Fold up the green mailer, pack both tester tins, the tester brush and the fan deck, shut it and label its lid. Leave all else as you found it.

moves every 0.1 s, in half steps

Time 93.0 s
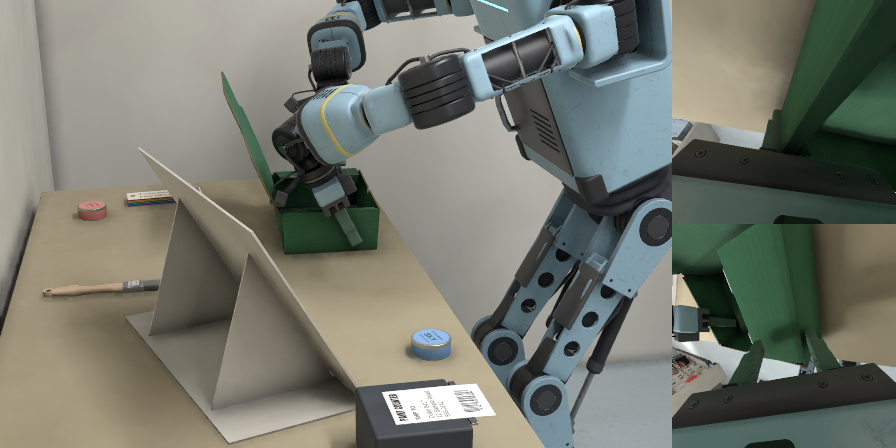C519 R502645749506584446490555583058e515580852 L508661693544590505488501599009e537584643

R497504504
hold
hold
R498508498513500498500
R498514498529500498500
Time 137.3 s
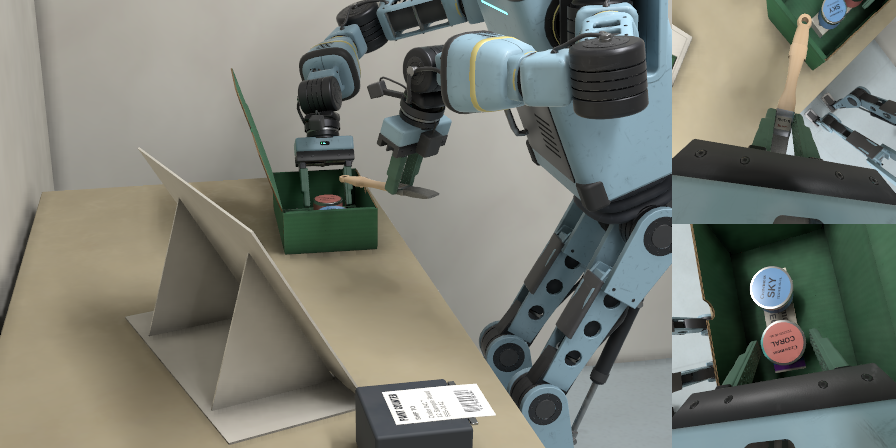C519 R496659734506587451401500488069e516588832 L525627663478594525575500567024e588568592

hold
hold
hold
R500486500 L490498513498506502500
R500472500 L476496529496512501500
R498452500 L457496555492518503500
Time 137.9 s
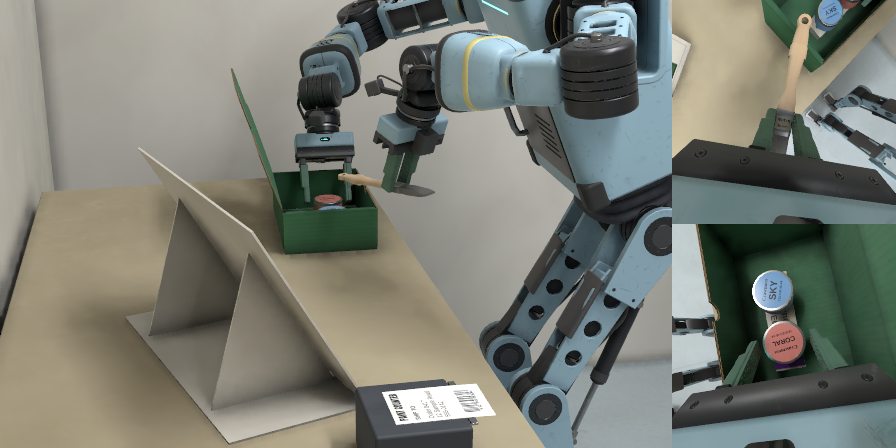C519 R496656734506587451401500488068e516587833 L523627665478594525577501563024e583568593

R500438500 L442498575489524507500
R500428502 L433500586487526508500
R499422506e497456512 L431504588489526509500e383498566
R491412527502500498500 L431506588489526509500
R478406550507500495496 L433508588491526509500
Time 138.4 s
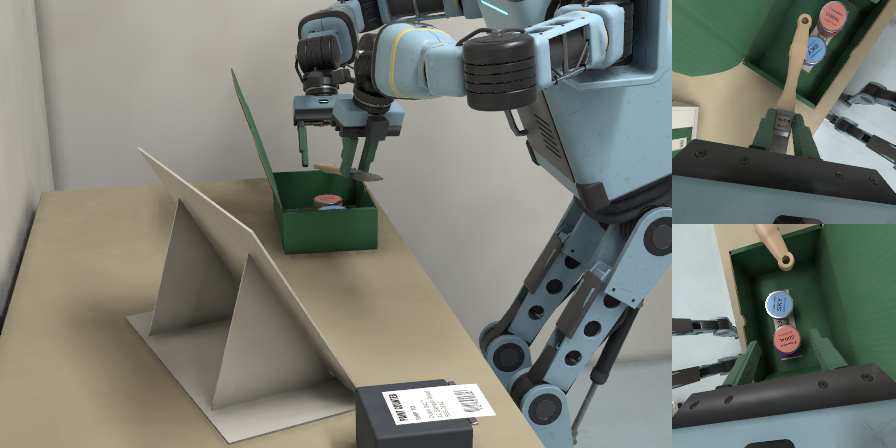C519 R496639735506587451401500488068e515577837 L507627685478595520588511545024e552569608

R462406560507498495500 L433512588491526509500
R450408560507498495497 L433516586491526509500
R440410557507500495500e505454511 L433518584491526511500e435504585
R433416554507500495497e498456500 L438520577493526511500e448502580
R423424551507500495500e492462485 L452516559495522509500
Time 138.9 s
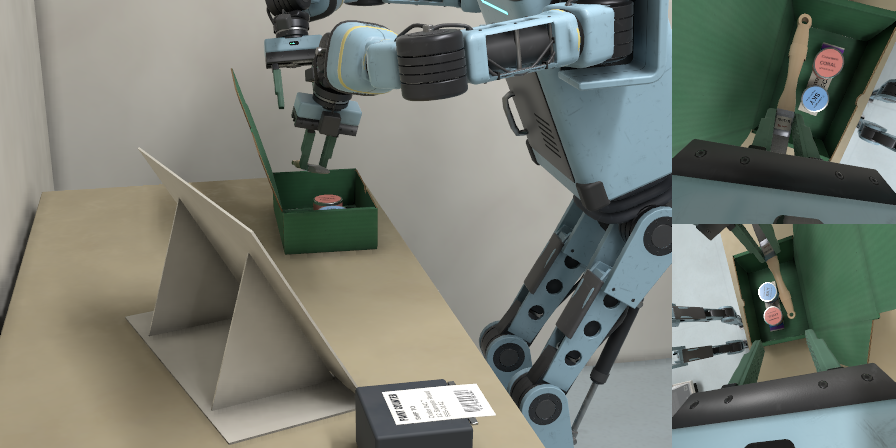C519 R481612752510590457401506488058e517565841 L488632710474595517596523519024e533570631

R415436548507498493496e484470470 L469512536497514508500
R407460537507498493500e474478448 L486506516
R406490525509500493500 L498504504500502500500
R428516511509500495500
R458534499506500497500
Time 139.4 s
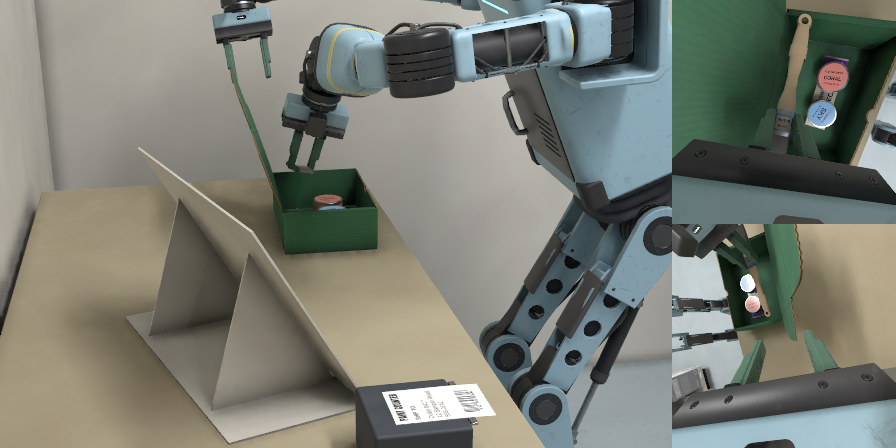C519 R460603761516591462402512487054e511560828 L484633715472594518596526512024e530571636

R482528496504500499500
L500498500
hold
hold
L497524496500500500508
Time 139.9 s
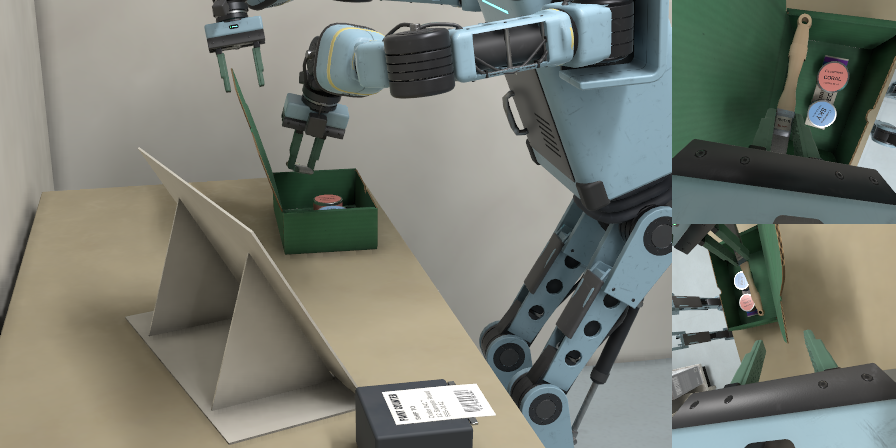C519 R456607761518592464402514487054e510562825 L484633715473595518596526512024e530571636

L495550493
L497574494
L498584498
L500588500
L500582500e502540512
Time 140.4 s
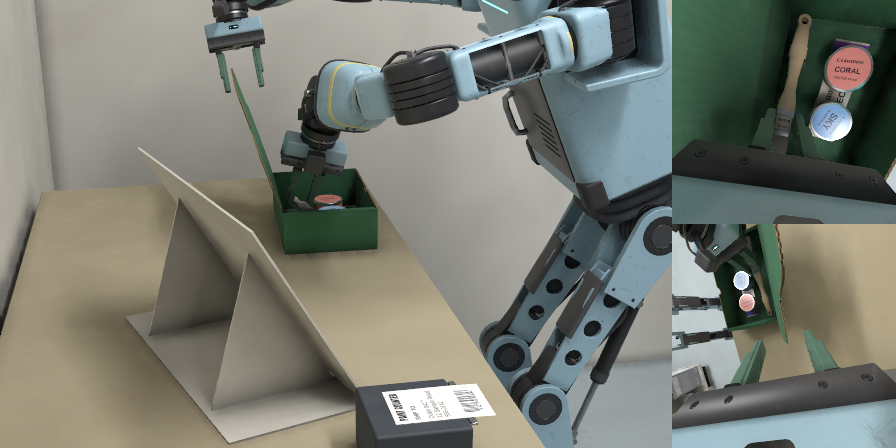C519 R456608761517592464402514487054e510562825 L483652714473595518596525512025e531582638

L500562500500500502500
L500540500500500502512
L500520500
hold
hold
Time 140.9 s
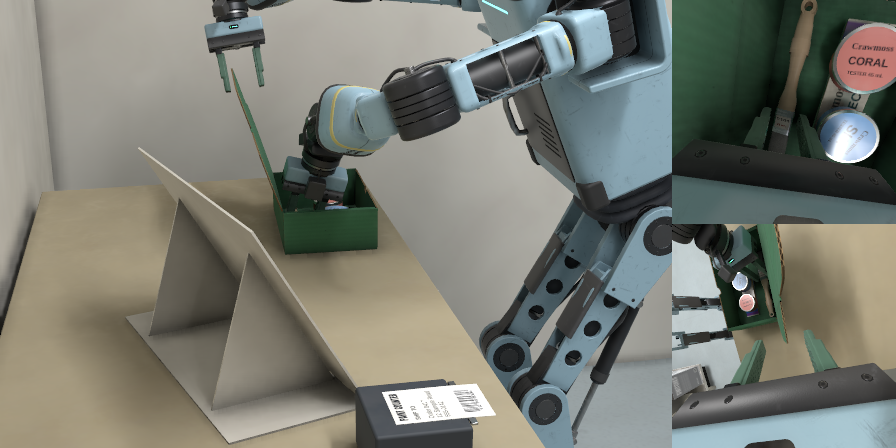C519 R456607761517592464402514487054e510562825 L482662714472594518596526512036e531587639

hold
hold
L504486500
L504466500
R500500500 L504438500
L504418500
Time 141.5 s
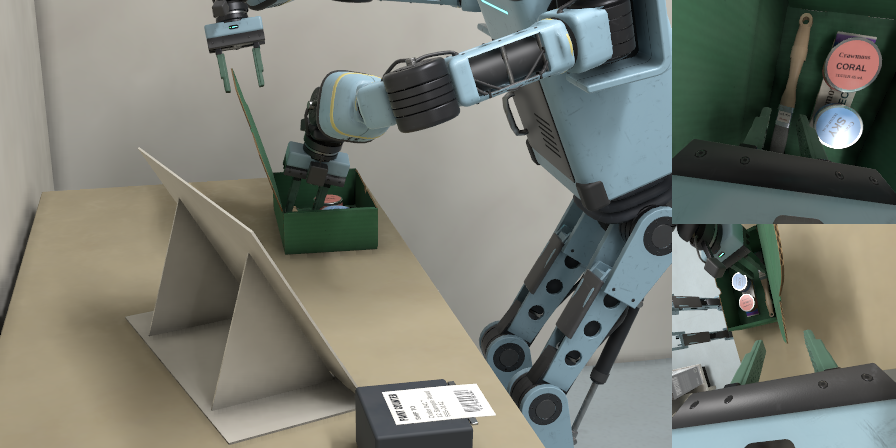C519 R456608761517592464402514487054e510562825 L484653714472594518596526512037e531583638

L506410501e496448487
L504410497500500498500e498446486
L504412468500500496500e512450465
L505416440503500494503e527454445
L503416426505500493500
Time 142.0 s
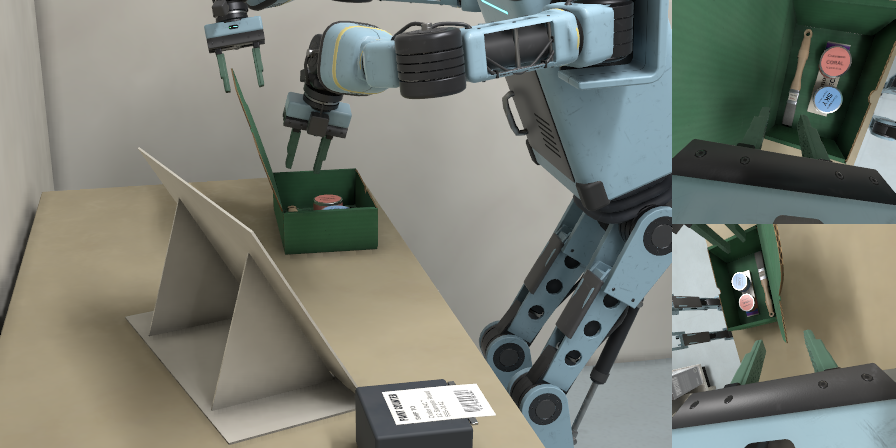C519 R456608761517592464402514487054e510562825 L485631708474595518596524512040e534570630

L499418425505500491500
L491416426505500489500
L483420429508500487504
L464424433510500483500
L445436439511500479506
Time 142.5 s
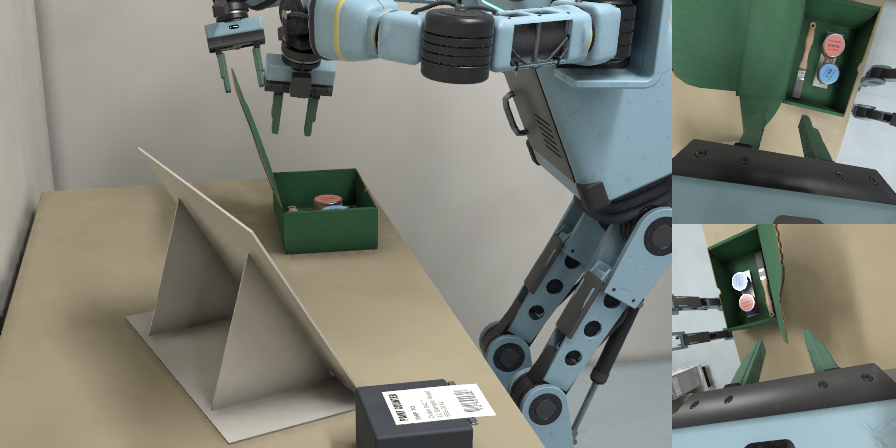C519 R456608761517592464402514487054e510562825 L480608687486596526599511513049e542562619

L437468456513500475500
L437498472515500474500e464504546
L442512477515500476504
L467506470510500481500
L494506467508500487500
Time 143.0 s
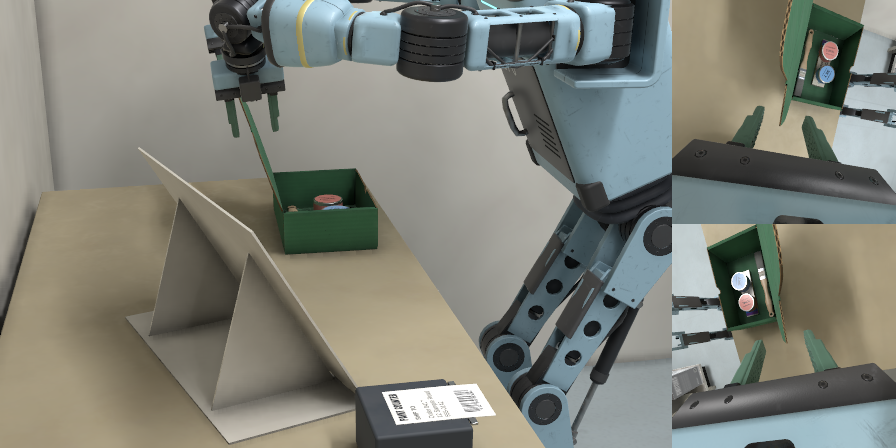C519 R456608761517592464402514487054e510562825 L467606678507592538598488512054e534563629

L503502476
L503502490500500498500
L500500500
hold
R500504498 L500504502
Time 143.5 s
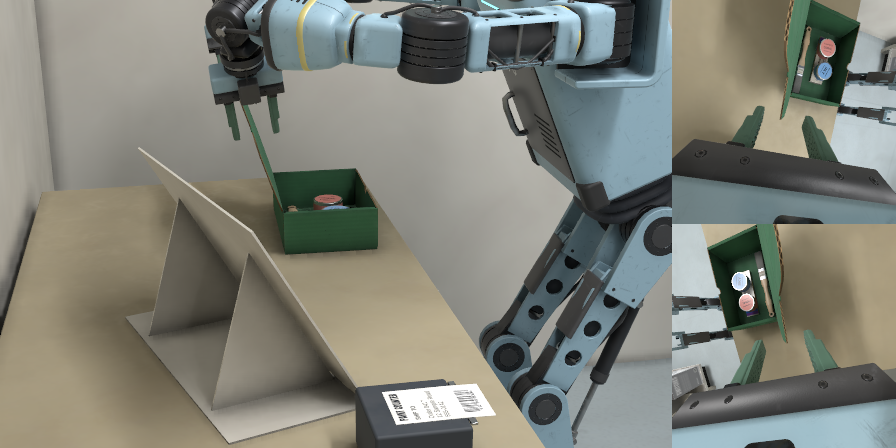C519 R456608761517592464402514487054e510562825 L467606676508592539598486512054e534564628

R505514493 L503516506
R510528487500500500497 L506530513
R514542484 L510542519
R518550482e501518504 L513548522500500500496
R522544483 L520544521
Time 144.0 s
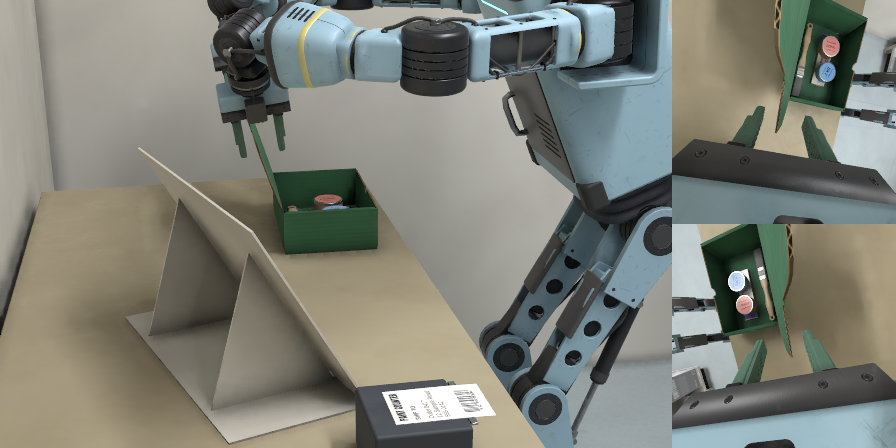C519 R459616757518592464402514487051e510566825 L469615680508592538598486512053e535568628

R526534487500502500484 L524532519502500500482
R529524494 L524522515
R525512497500500500500 L523512509500500500500
R514504498 L513504506
Le502494496
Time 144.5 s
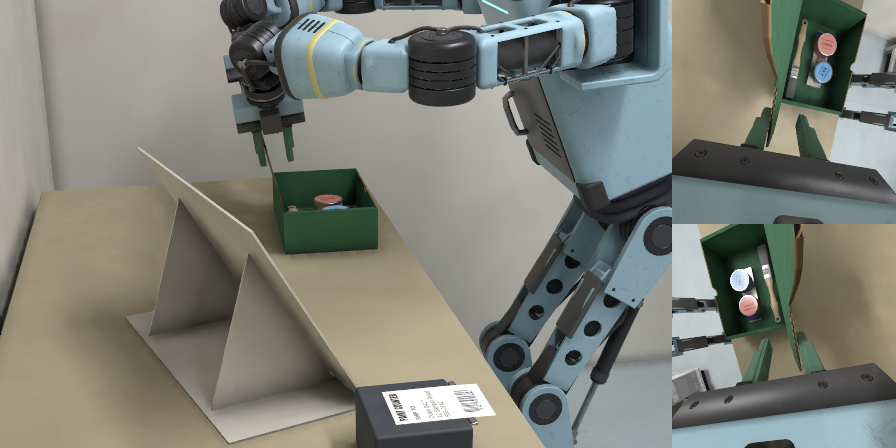C519 R465621755517592464402514488035e511568829 L475620684508592539598486512035e537571625

hold
R500500500500500500464 L500500500500500500465
hold
hold
hold
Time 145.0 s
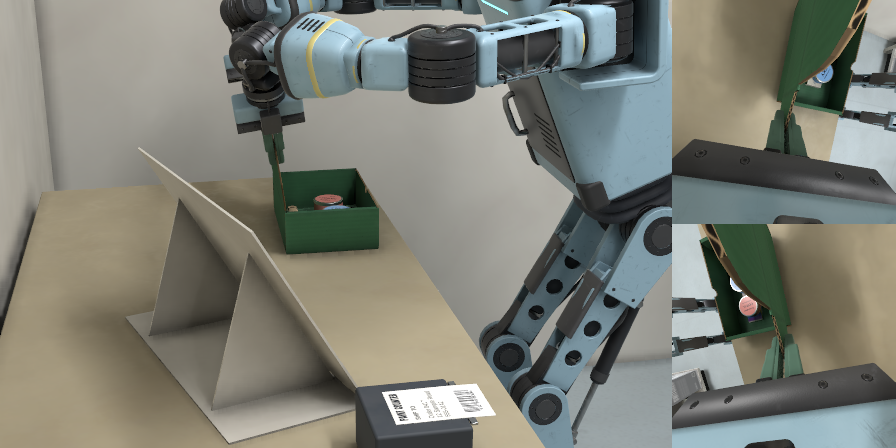C519 R465621755517592464402514488003e511568829 L475620684508592539598486512003e537570624

L500500500
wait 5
L498500500
hold
hold
R500500500500502500504 L500500500500498500504
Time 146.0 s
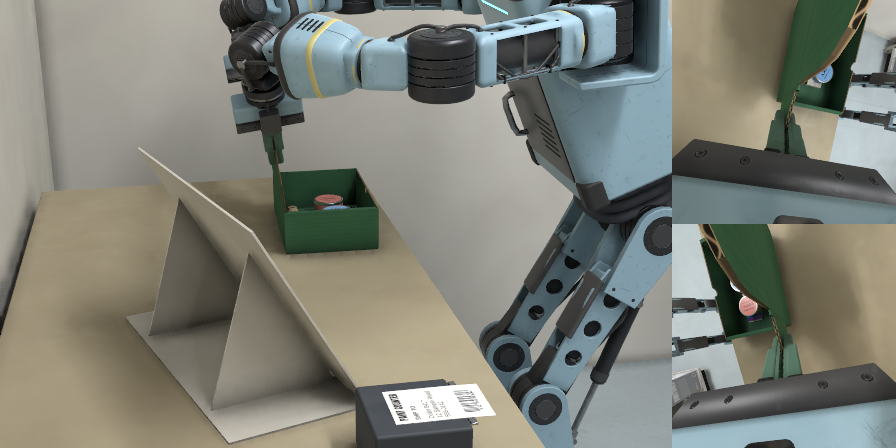C519 R465621755517592464402514488002e511568829 L475620684508592539598486512002e537570625

R502500498502510500500 L502500500498490500500
R506498499504522500500 L506500501496478500500
R510498497506540503500 L510500503494460499500
R515498496508554503500e512480530 L513498506492446499500
R517498494508562501500e511474526 L515498508492438499500e519478476
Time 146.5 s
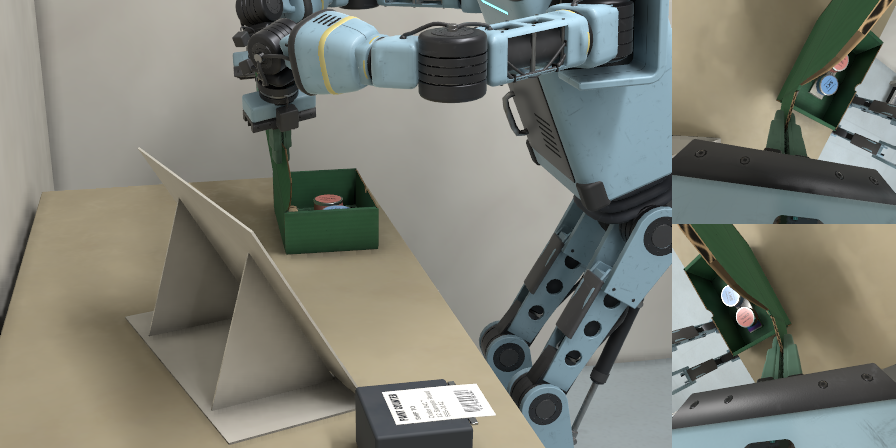C519 R467621755507593465402513516002e513566834 L477620684498593536591487539002e540569620

R517498492508564501500 L515498510490434499500
R515498490510564501500 L513498512490434499500
R515498490510564501500 L512498514490436499500
R514498488510564501500 L510498515490436499500
R512498485510564501500e491472477 L508498517490436499500
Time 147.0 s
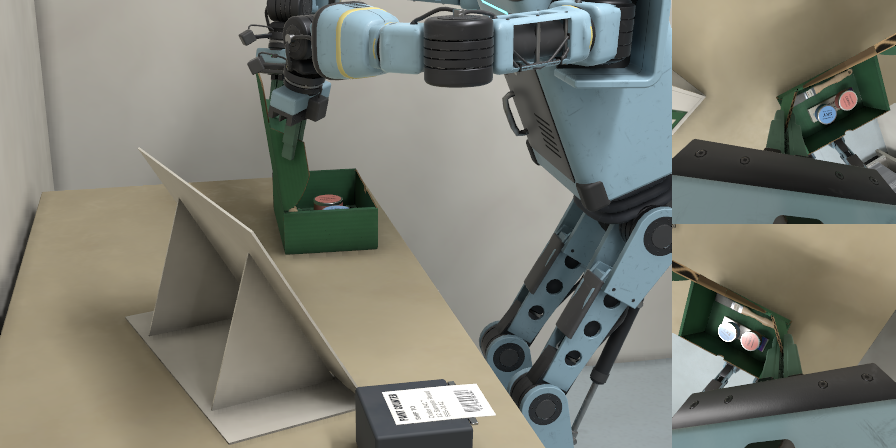C519 R472621753486596476432508573002e514561836 L481620687480596520548492588002e542564618

R512498483508564501500e488472468 L508498519490436499500
R512498483508564503500 L507498521492436499500
R512500481507564505500 L507500521492438503500e473478537
R512500481507562511500 L509502521491440507500
R522504485501552522500 L520504521494448519500
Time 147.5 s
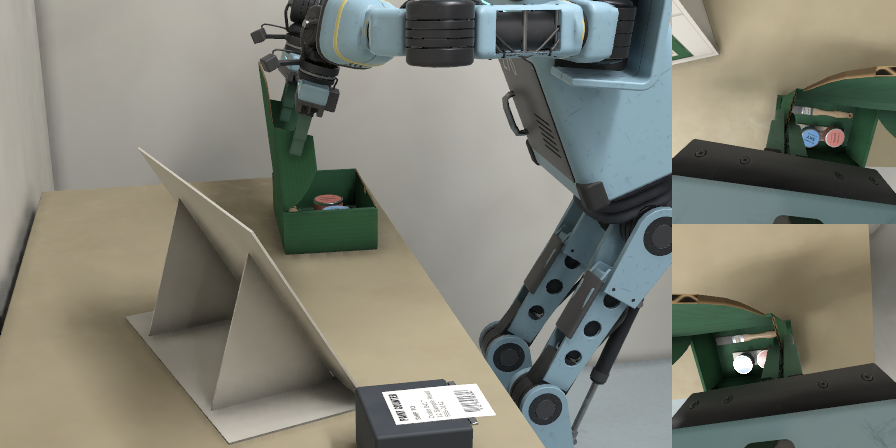C519 R476621749471596495484500599002e511556827 L483620692470595498491500600002e536559626

R532508490498540532500 L528508518494460532500
R531510494496522534500e497494490 L531510514496478532500
R525508497497508526500 L525508509497492526500
R514504498498500514500 L513504506498500514500
hold
